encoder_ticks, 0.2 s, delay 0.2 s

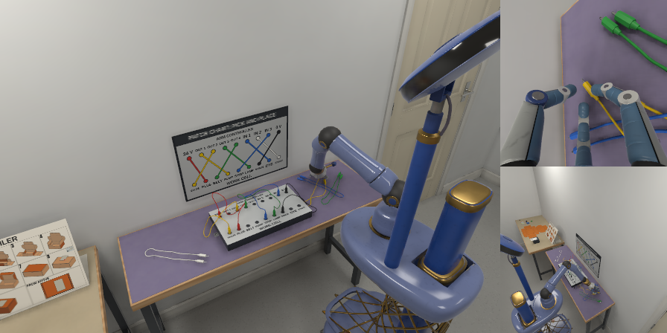R joints -16 59 -25 102 -104 19 -19, 625 -173 37, 44 -58 -68, -42 54 -73, 27, tips 0 -21 147, 19 11 147, -19 11 147. Torso joints 593. Base. Camera -434 971 1157, 70 -44 -57, -57 -82 -6
1866,2721,1767,3211,866,2267,1826,27,0,-21,147,19,11,147,-19,11,147,593,0,0,2048

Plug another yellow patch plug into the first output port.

1968,2710,1842,3217,612,2267,1939,27,0,-21,146,19,11,147,-19,12,147,593,0,0,2048
